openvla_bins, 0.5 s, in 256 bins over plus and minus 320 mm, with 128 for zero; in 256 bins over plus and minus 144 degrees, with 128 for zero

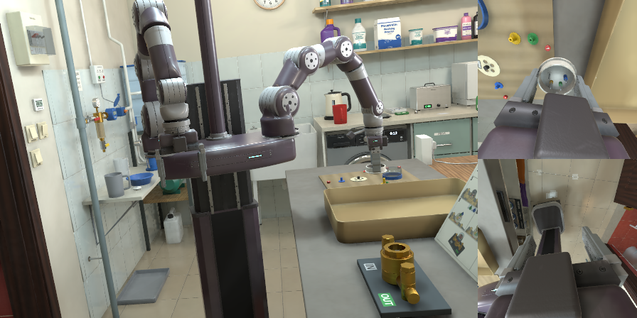R -142 51 1150, 11 97 20, -97 14 -19, 94. L 522 28 1701, 12 97 20, -20 22 -95, 71. Base. Camera 1394, -11 -97 -20

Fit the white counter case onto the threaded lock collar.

128 128 128 128 128 128 255 123 137 70 127 124 127 162 128 128 128
